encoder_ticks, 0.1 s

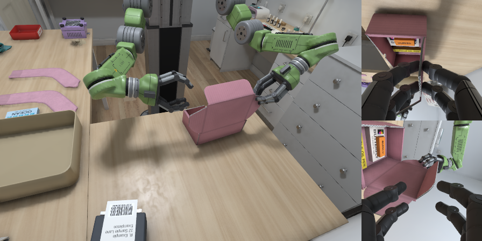R joints 26 5 39 52 131 -132 -55, 553 -163 212, 21 96 -16, -26 21 94, 44, tips 18 -30 146, 18 30 146, -18 30 146, -18 -30 146. L joints 10 25 26 57 101 -139 -119, 605 114 169, 2 -71 -71, 100 4 -2, 0, tips 18 5 146, 18 -7 147, -18 -7 147, -18 5 145. Torso joints 735. Base. Camera 976 -377 566, -63 31 -71, 36 93 8
2349,2108,2489,2641,3536,541,1423,44,18,-30,146,18,30,146,-18,30,146,-18,-30,146,2165,2329,2345,2698,3195,465,700,0,18,5,146,18,-7,147,-18,-7,147,-18,5,145,735,0,0,2048

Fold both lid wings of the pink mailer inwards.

2334,2211,2453,2587,3552,428,1329,45,18,-30,146,18,30,146,-18,30,146,-18,-30,146,2166,2326,2347,2700,3197,463,701,0,18,-19,132,18,26,124,-18,25,126,-18,-23,127,735,0,0,2048
